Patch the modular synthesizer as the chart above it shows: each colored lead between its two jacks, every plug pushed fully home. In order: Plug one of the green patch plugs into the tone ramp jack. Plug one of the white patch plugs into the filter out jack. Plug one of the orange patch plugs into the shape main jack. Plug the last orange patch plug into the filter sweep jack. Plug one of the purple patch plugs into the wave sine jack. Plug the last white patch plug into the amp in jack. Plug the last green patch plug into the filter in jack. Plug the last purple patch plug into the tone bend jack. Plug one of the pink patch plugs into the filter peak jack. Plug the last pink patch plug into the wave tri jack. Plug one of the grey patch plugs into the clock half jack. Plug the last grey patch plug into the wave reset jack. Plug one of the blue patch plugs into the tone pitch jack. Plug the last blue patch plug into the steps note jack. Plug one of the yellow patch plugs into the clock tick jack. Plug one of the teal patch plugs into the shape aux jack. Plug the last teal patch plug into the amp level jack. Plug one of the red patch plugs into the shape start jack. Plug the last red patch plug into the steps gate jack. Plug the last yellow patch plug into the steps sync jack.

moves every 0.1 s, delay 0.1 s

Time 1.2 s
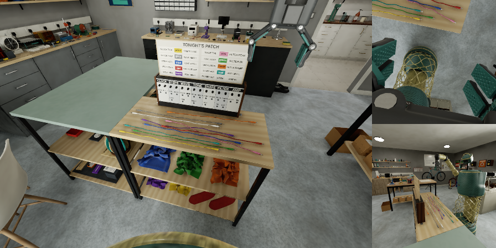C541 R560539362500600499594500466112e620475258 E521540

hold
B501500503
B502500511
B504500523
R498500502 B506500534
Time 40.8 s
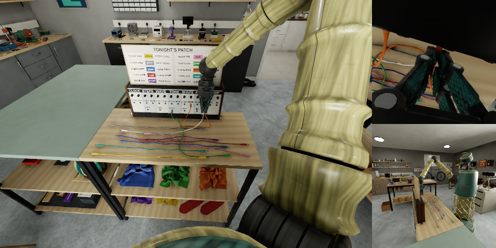C541 R524626431500600500600500495008e575490355 E463540

R500500506
R500499506
hold
hold
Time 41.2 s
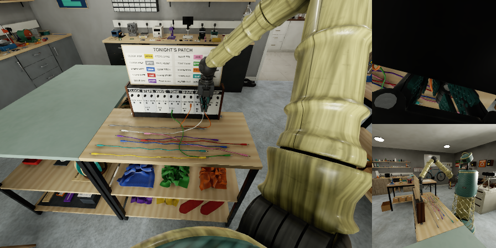C541 R524626433500600499600500495008e575491356 E463540

hold
hold
R500500504
R500499507
R500500508
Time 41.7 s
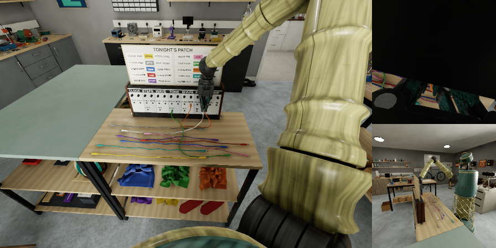C541 R524626434500600499600500495008e575492357 E463540

R500500508
R500500507
hold
hold
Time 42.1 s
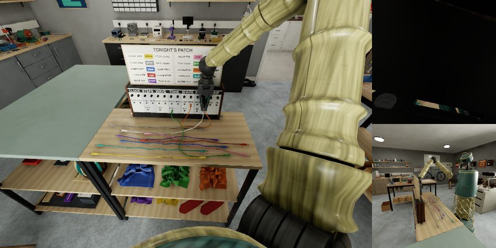C541 R524626436500600499600500495008e574492358 E463540

R500500505
R500500506
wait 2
R500500503501500500520
R500498499
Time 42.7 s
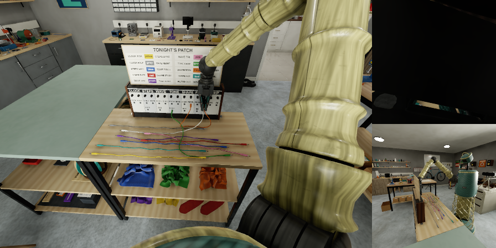C541 R524626436500600499600500495008e574492358 E463540

R500491491501500500500
R501482481501501500500e508485482
R504480471501506500500
R507486466500513500500
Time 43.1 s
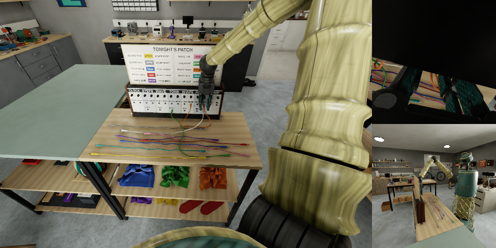C541 R525621431500600500600500493028e576486351 E463540

R508493467500522500500
R507497470499530500500e483476478
R507499471499534500500e479478480
R508501472499534500500e476480481
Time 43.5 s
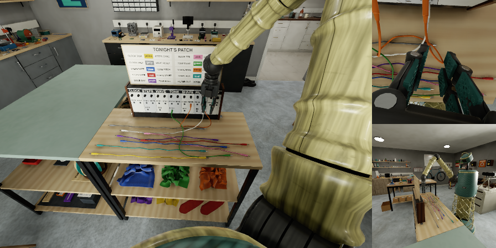C541 R529619417500600500591500458028e570476341 E463540

R508504472499534500500e474482484
R507507473499534500500e473485487
R506512475500533500500e471489492
R506516478500533499500e470494497
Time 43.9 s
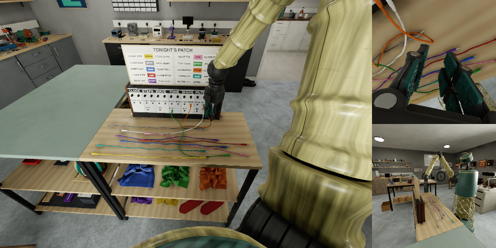C541 R532621406499600500559501419028e559470335 E463540

R505520483499533500500e470499504
R503524487499533500500e470504510
R503529491499533500500e471509517
R501532495500531500500e474514522
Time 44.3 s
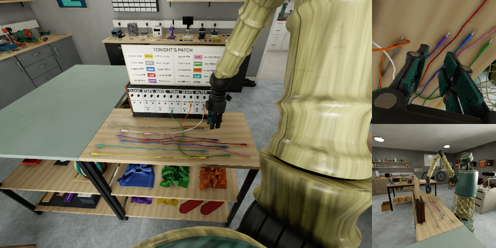C541 R534631399500600500513500401028e546471339 E463540

R501532497500521500500
R500529498500511500500
R500518499
R500506500
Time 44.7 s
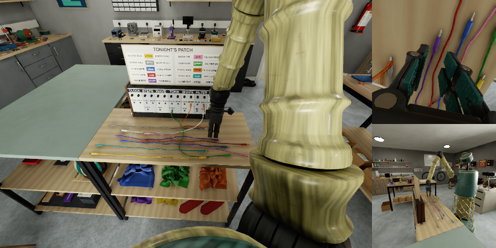C541 R534644398500600500485500401028e540477347 E463540

hold
hold
hold
hold
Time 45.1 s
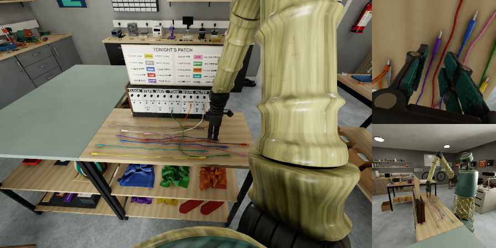C541 R535644398500600500486500401028e540477348 E463540

hold
R500508501500500500489
R501516503
R501519503
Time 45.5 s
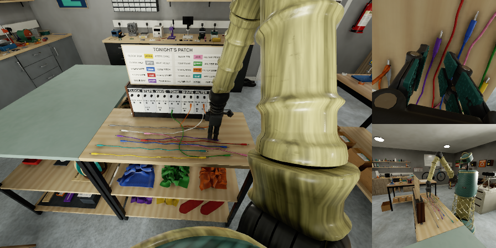C541 R535647399500600500486500401028e540480351 E463540

R500516501
R499509499
R499504499
R499505500
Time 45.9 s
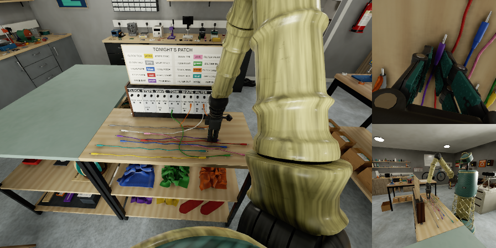C541 R535652399500600500486500401017e540483354 E463540

hold
hold
R500500500
R500497500
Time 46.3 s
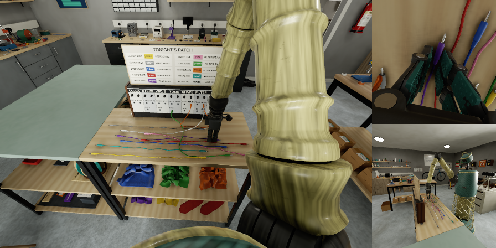C541 R535652399500600499486499401017e540483354 E463540

R500497501
R500497502
R500498504
R500500505
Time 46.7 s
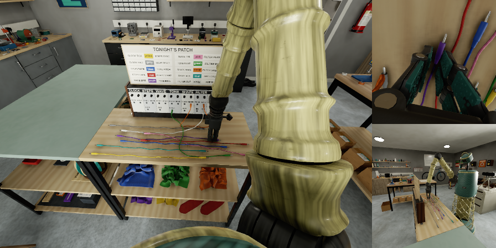C541 R535651400500600500486500401017e540482353 E463540

R500504503
R500508501
R500508501
hold
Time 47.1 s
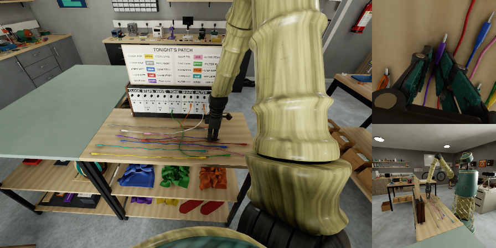C541 R535652401500600500486500401017e539483355 E463540

R500501499500500500500
hold
hold
hold
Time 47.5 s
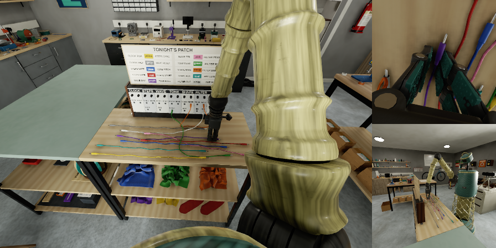C541 R535652401500600500486500401017e539483355 E463540

hold
R500501500
R500502500
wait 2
R500502499500500500492
R500502499500500500492
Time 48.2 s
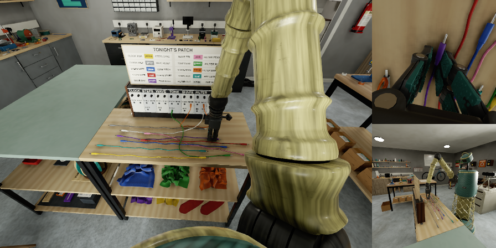C541 R535652401500600500486500401014e539483355 E463540

R500502500500500500486
hold
hold
hold
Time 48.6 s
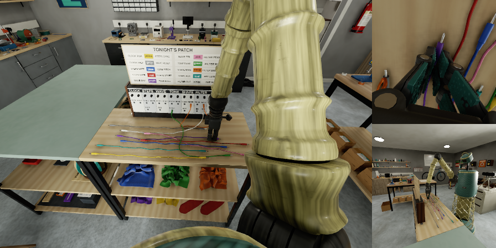C541 R535652401500600500486500401008e539484355 E463540

R500492500
R499475500500498500500
R497457500500493500500
R496447499500485500500
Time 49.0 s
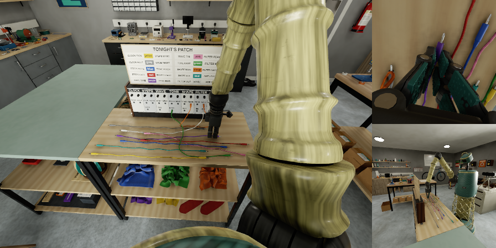C541 R534643401500600500490500400008e540477347 E463540

R493449501500479500500e519474464
R489457504500476500500
R483467507499476500500
R475475509499476500500
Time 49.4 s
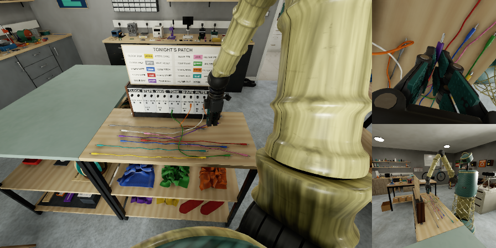C541 R530624402500600500523500403008e547468334 E463540

R466485511500475500500
R459494514500472500500
R454500517500469500500e499512520
R450504519500467501500e500517525
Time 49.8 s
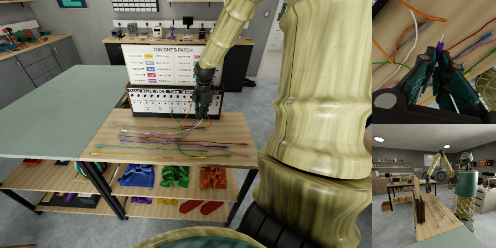C541 R513620408501600499561499421008e546470338 E463540

R448505519501466501500e497519527
R448506518501466501500
R447506519500466501500
R446506520500466501500
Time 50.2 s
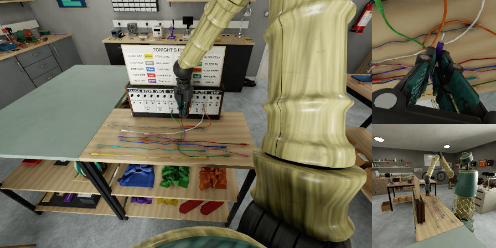C541 R491623416501600499592499461008e543479350 E463540

R448506522501470501500e486526528
R451506524501478501500e482526526
R461506525500487501500e482524523
R476506527e486521518
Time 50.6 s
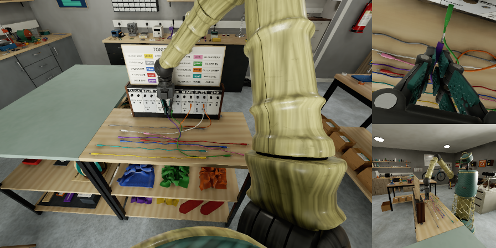C541 R470625426501600499600499494008e535490361 E463540

R489504522501499501500e493514512
R497502511e498507506
R500500502
R500499499
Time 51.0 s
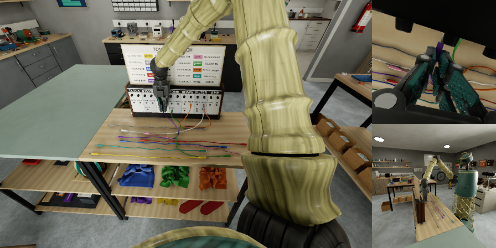C541 R467627432500600500600500495008e533494364 E463540

hold
hold
hold
hold
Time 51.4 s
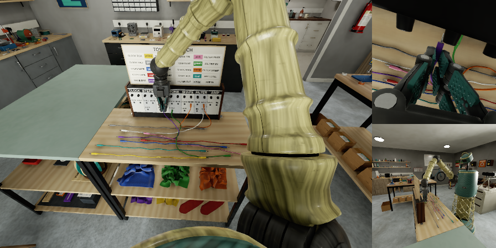C541 R467626432500600500600500495008e533493364 E463540

hold
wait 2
R500500502
R500501505500500499500
R500501506
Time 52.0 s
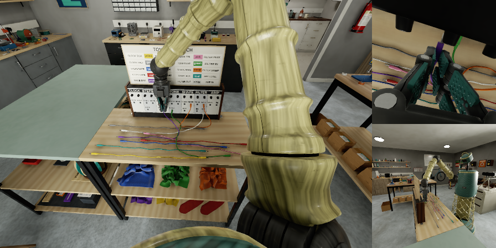C541 R467626433500600500600500495008e533494365 E463540

R500500506
R500499506
R501499506
R501501505500500500500
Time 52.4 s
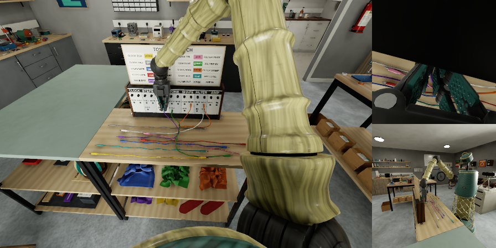C541 R467627435500600500600500495008e532495366 E463540

hold
hold
hold
R501500504
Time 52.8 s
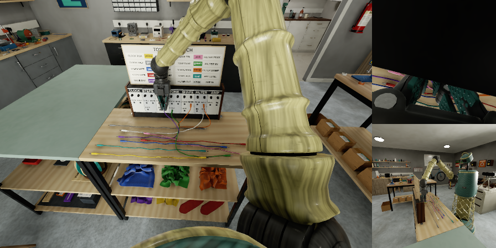C541 R467627436500600500600500496008e533496366 E463540

R501500507
R501501508
R501501508
R501501508
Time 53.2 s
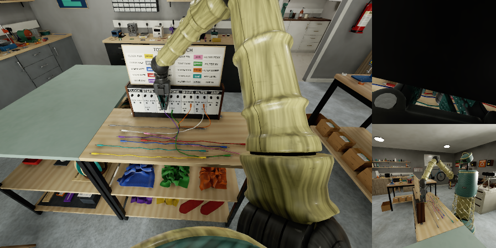C541 R467626438500600499600500496008e533497367 E463540

hold
hold
R501501505
R501501506
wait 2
R501501503501500500520
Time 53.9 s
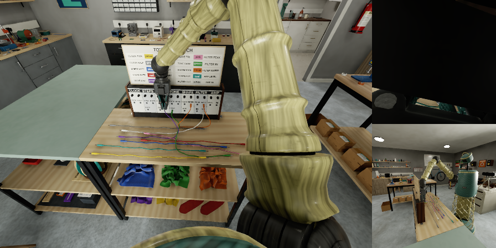C541 R467626438500600499600500496008e533497368 E463540

R500499500
R498489494
R494477488
R487477485501498500500e500488490
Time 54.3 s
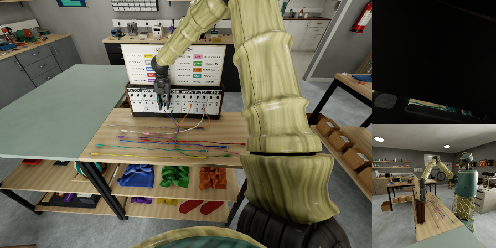C541 R467624436500600500600500496028e533493363 E463540

R480486485500494500500
R473498486500486500500
R468506486500478500500
R464510485500471500500
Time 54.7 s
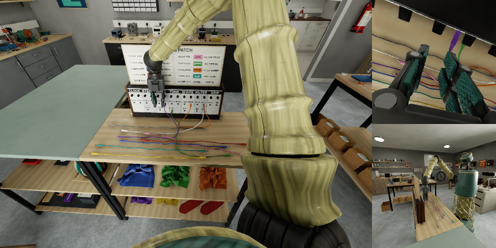C541 R458619430500600500599500510028e529493363 E463540

R464513486500467500500e489518514
R465515487500466500500e490520515
R465516488500466500500e488520514
R465515487500466500500
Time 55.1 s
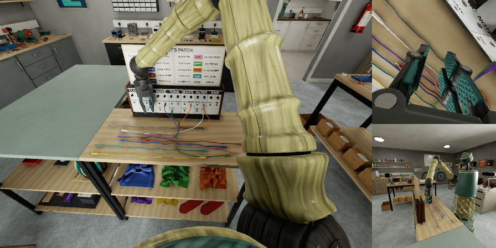C541 R443625425501600500583500556028e524501369 E463540

R464515486500466500500
R465516486500465500500
R466517487500466501500e485523512
R466520488500469501500e484525512
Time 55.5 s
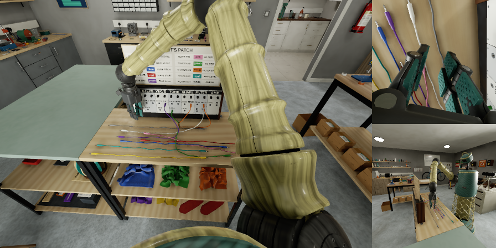C541 R428632419501600500544499590028e516510373 E463540

R468523489500474501500
R476525491500483500500
R485523494500492500500
R494515497
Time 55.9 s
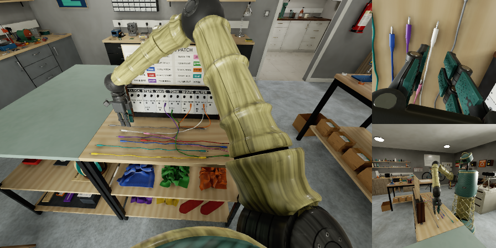C541 R416642414501600500513500599028e508519376 E463540

R499506500
R501501500
hold
hold
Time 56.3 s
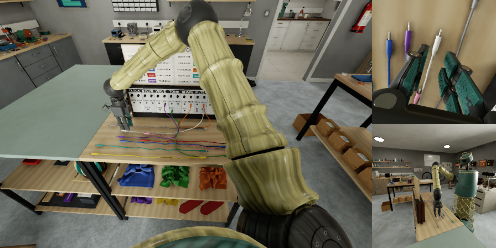C541 R415645414501600500512500599028e507519377 E463540

hold
R499507499500500501494
R497515499
R498518500
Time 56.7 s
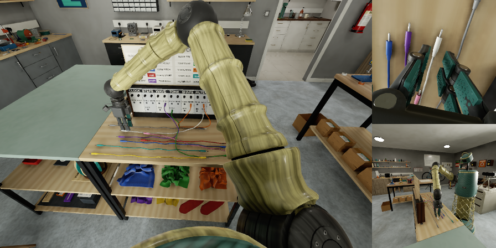C541 R414648414500600500512500599022e506521377 E463540

R499515500
R500510499
R500506499
hold
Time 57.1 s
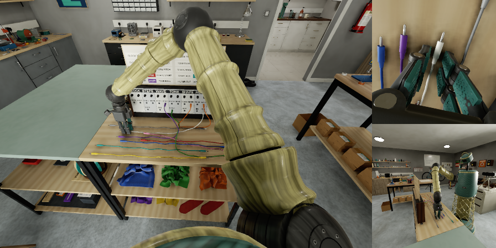C541 R414653414500600500512500599022e505523378 E463540

hold
R499503500500500500490
R500503500500500500490
R500502500500500500490
